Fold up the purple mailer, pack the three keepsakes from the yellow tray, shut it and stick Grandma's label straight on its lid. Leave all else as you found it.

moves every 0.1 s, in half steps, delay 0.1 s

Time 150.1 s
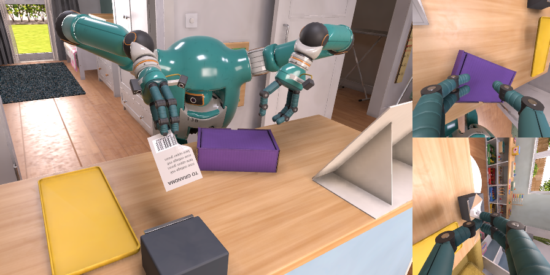C525 R483563397534558426524418448000t500494645i512506646m488505646e406525486 L550575456459590484415456470039t500529645i512473646m488472646e616533525

R530506604502514501500e494504502
R533506605502514501500
R536510602504516501500e521492492
R542508600502516499500e538488486
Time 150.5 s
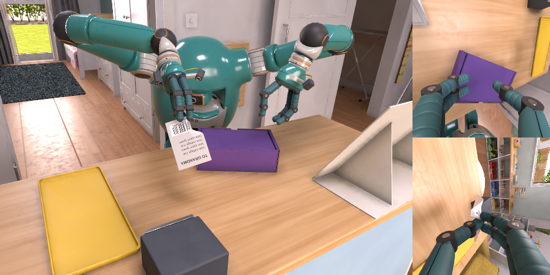C525 R490564419526559423519419444000t500494645i512506646m488506646e404525487 L550576456459590484415456470039t500529645i512473646m488472646e616533525

R548510599502516499500
R555510597500516500500e576480475
R562510591500516500500e595486470
R567512585500516500500
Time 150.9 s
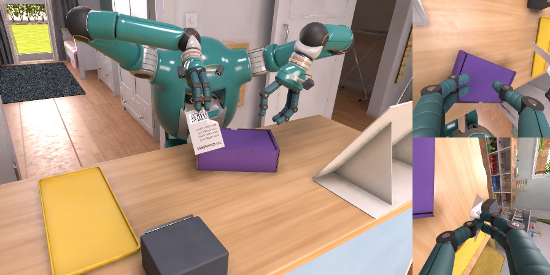C525 R501566440517559421512419443000t500494645i512506646m488506646e415522483 L550575456459590484415456470039t500529645i512473646m488472646e616533525

R569512585498516501500
R571510586498516501500
R573510584498516501500
R570512580496516499500
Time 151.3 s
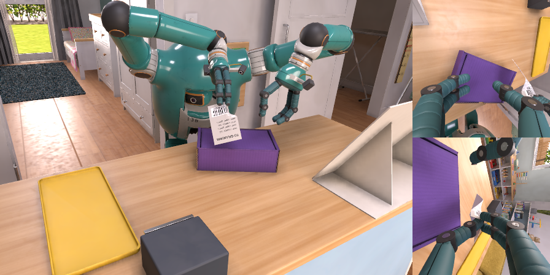C525 R516568458507557418505418443000t500494645i512506646m488506646e441518480 L550575456459590484415456470039t500529645i512473646m488472646e616533525

R555522564492514500500e612486532
R537528544489508499500e589490536
R518520522492504500500
hold
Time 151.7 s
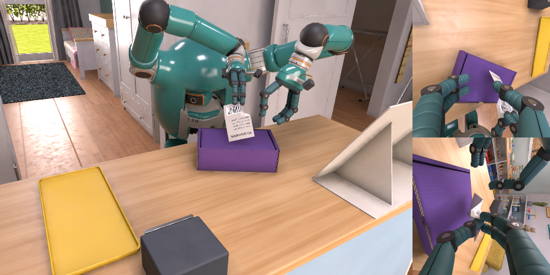C525 R527572470500552415500415448000t500494645i512506646m488506646e465515485 L550576456459590484415456470039t500529645i512473646m488472646e616533525

hold
hold
R501488496499500498500
R500476492498500499500
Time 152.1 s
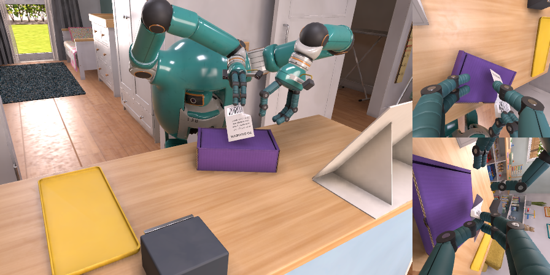C525 R527572470500551414500414449000t500494645i512506646m488506646e468515486 L550575456459590484415456470039t500529645i512473646m488472646e616533525

R498474492496500499500
R499482496494500500500
R501490498496500501500
hold
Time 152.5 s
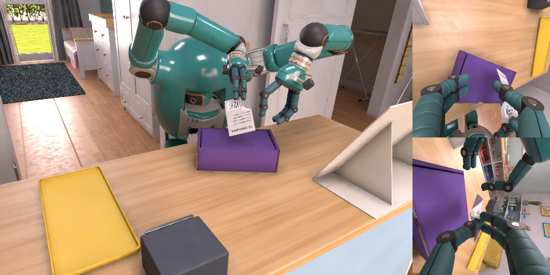C525 R527568469500548413499413452000t500494645i512506646m488506646e466513487 L550575456459590484415456470039t500529645i512473646m488472646e616533525

hold
hold
Rt500494500i500499500m500499500
Rt500495499i500499500m500499500
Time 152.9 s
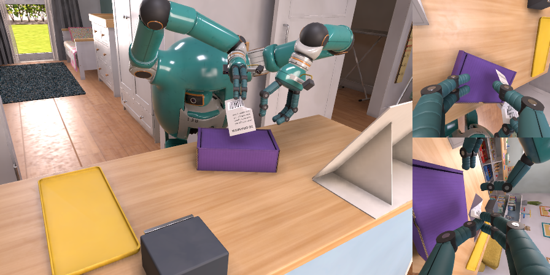C525 R527567469500549413500413451000t500494645i512506646m488506646e466513487 L550575456459590484415456470039t500529645i512473646m488472646e616533525

Ri500501500m500501500
Rt500496500i500501500m500501500
Rt500498500
Rt500501501
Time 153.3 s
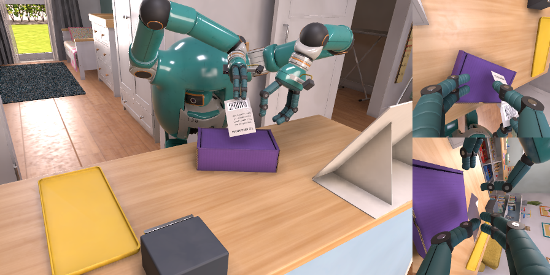C525 R527567469500549413500413451000t500489644i512506646m488506646e466513487 L550575456459590484415456470039t500529645i512473646m488472646e616533525

Rt500505501
Rt500504502
Rt500504501
Rt500504500
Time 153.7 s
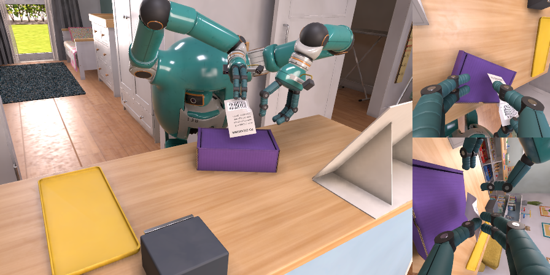C525 R527567469500549413500413451000t500492646i512506646m488506646e466513487 L550575456459590484415456470039t500529645i512473646m488472646e616533525

Rt500503499
Rt500501498i500499500
Rt500495499i500499500
Ri500499500
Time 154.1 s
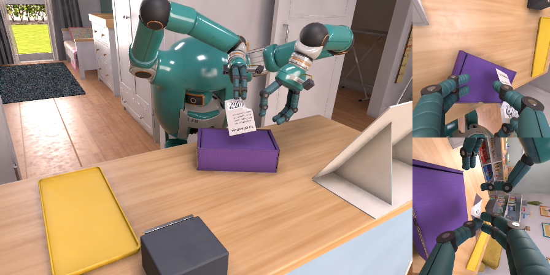C525 R527567469500549413500413451000t500493645i512507647m488506646e466513487 L550575456459590484415456470039t500529645i512473646m488472646e616533525

Rt500495499i500501500
Rt500493500i500501500
Rt500492501
Rt500493503
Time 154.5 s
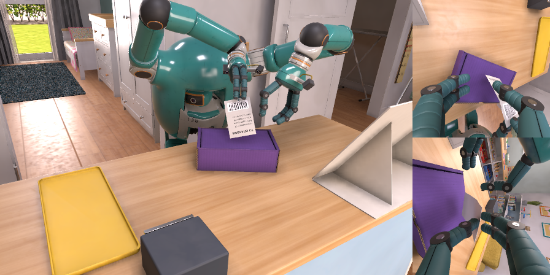C525 R527567469500549413500413451004t500486644i512507647m488506646e466513487 L550575456459590484415456470039t500529645i512473646m488472646e616533525

Rt500498503
Rt500504502
hold
Rt500507500
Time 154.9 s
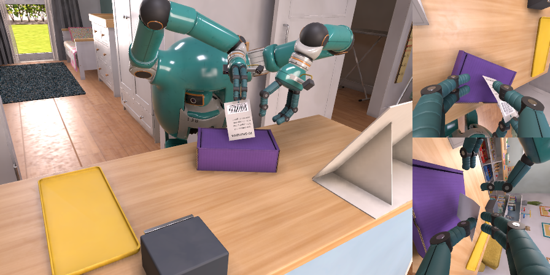C525 R527567469500549413500413451006t500484647i512507647m488506646e466513487 L550575456459590484415456470039t500529645i512473646m488472646e616533525

Rt500509498
Rt500508496
Rt500502498
Rt500495499
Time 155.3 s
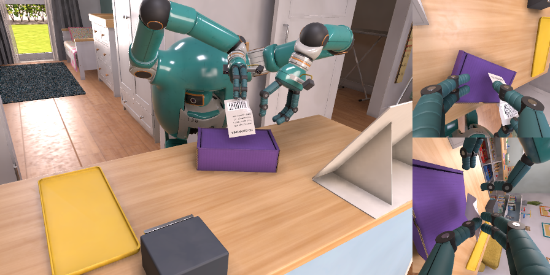C525 R527567469500549413500413451000t500493645i512507647m488506646e466513487 L550575456459590484415456470039t500529645i512473646m488472646e616533525

Rt500495499
Rt500495499
Rt500493501
Rt500494502
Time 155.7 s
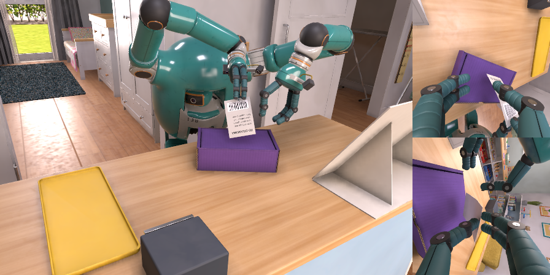C525 R527567469500549413500413451003t500487644i512507647m488506646e466513487 L550575456459590484415456470039t500529645i512473646m488472646e616533525

Rt500496503
Rt500503502
hold
Rt500506501
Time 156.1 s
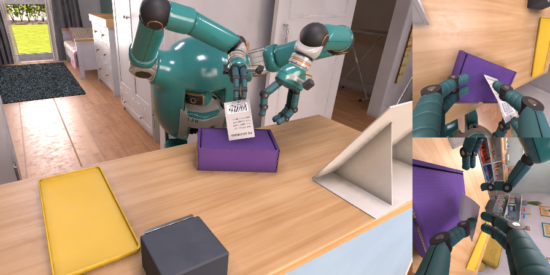C525 R527567469500549413500413451006t500484647i512507647m488506646e466513487 L550575456459590484415456470039t500529645i512473646m488472646e616533525

Rt500507499
Rt500507497
Rt500503497
Rt500496499
